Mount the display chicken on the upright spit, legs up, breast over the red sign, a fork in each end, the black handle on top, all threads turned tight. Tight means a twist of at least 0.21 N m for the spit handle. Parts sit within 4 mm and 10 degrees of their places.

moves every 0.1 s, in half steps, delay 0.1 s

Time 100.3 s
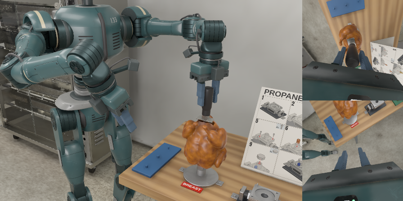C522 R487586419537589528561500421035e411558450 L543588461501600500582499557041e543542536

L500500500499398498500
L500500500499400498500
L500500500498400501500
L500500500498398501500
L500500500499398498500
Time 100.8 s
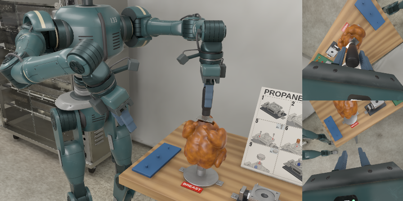C522 R487586419537588528561500421035e411558450 L543588461500600500501500600041e543542536

L500500500499400498500
L500500500500398500500
L500500500500398500500
L499500498499398498500
L500500500499398498500
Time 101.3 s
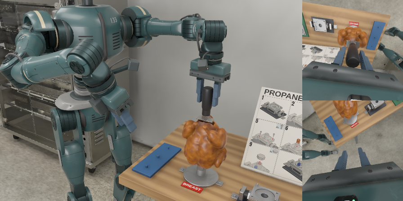C522 R487586419537589528561500421035e411558450 L543588461500600500418500557041e542542536

L501500502499398498500
L500500500500400500500
L500500500500400500500
L500500500499398498500
L500500500499400498500
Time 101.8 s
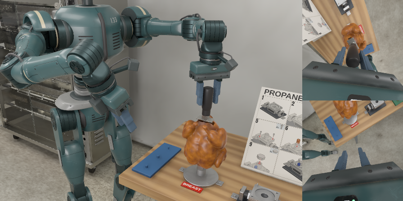C522 R487586419537588528561500421035e411558450 L543588461500600500406500465041e542542536

L500500500499398498500
L500500500500400500500
L500500500500398500500
L500500500499398498500
L500500500499400498500
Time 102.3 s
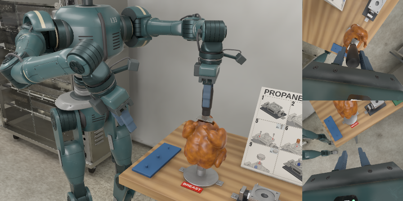C522 R487586419537588528561500421035e411558450 L543588461500600500476501403041e542542536

L500500500499398498500
L500500500500420500500
L500500500500464500500
hold
hold
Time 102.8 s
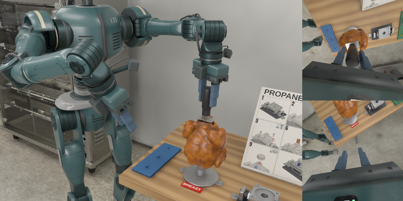C522 R487586419537588528561500421035e411558450 L543588461501600500548500412041e542542536

L500500500500500500460
L500500500500500500460
L500500500500500500464
hold
L500500500500524500500
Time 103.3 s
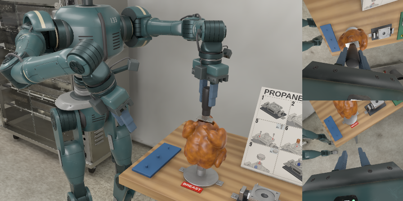C522 R487586419537588528561500421035e411558450 L543589461501600500548500412032e542542536

L500500500500568500500
L500500500501598502500
L498500501501606502500
L498500501501608502500
L498500501501608502500
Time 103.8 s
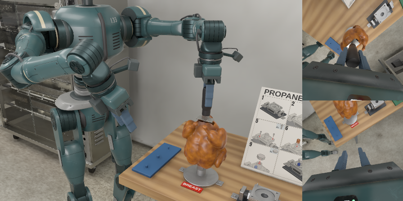C522 R487586419537588528561500421035e411558450 L543589461501600499486500401032e543542536

L498500501503606500500
L500500503504608502500
L500500503504608502500
L500500503503606500500
L500500503503606500500
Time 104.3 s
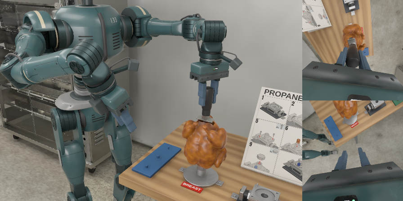C522 R487586419537588528561500421035e411558450 L543589461500600499408500462032e543542536

L500500503502606499500
L501500502502606499500
L501500502502606499500
L501500502502608499500
L501500502502606499500
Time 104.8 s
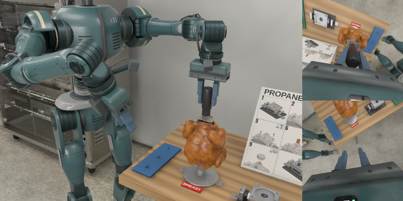C522 R487586419537588528561500421035e411558450 L543589461500600499419500558032e543542536

L501500502502608499500
L501500502502608499500
L501498502503606500500
L501498502503608500500
L501498502502608499500
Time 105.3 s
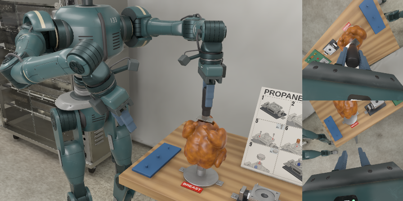C522 R487586419537588528561500421035e411558450 L543589461500600499507501600032e543542536

L501498502502606499500
L498498501503586500500
L497498503503544500500
L498498501500514500500
hold
